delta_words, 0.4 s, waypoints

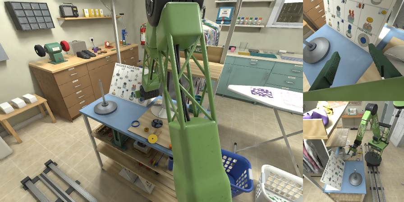R -82 504 856, -29 56 78, 93 -2 36, 72. Base. Head -17 33. Camera 667, 0 55 84, 100 0 0

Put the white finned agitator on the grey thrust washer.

R right 144 up 53 away 17 tipaway 8 cw 7 tipleft 3 open 4 B500500500
